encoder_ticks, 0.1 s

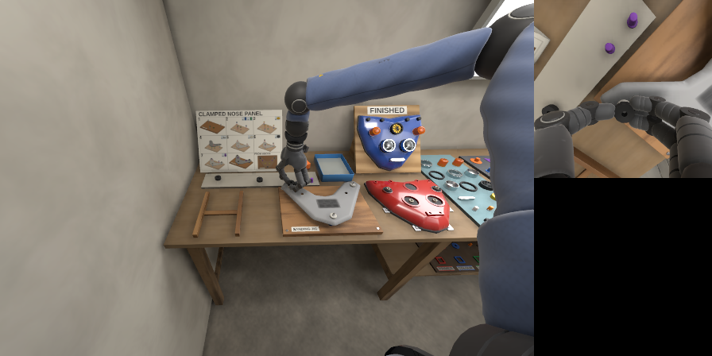R joints 117 39 -121 113 -69 13 -50, 712 -218 70, 0 0 -100, -85 -52 0, 19, tips 0 -22 158, 15 19 159, -15 20 160. Torso joints 623. Base. Camera 141 -21 599, 76 -13 -64, -17 -99 0
3377,2487,666,3332,1262,2201,1475,19,0,-22,158,15,19,159,-15,20,160,623,0,0,2048

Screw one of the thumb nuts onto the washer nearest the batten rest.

3366,2491,681,3328,1248,2197,1740,4,0,-14,154,15,13,157,-15,11,157,623,0,0,2048
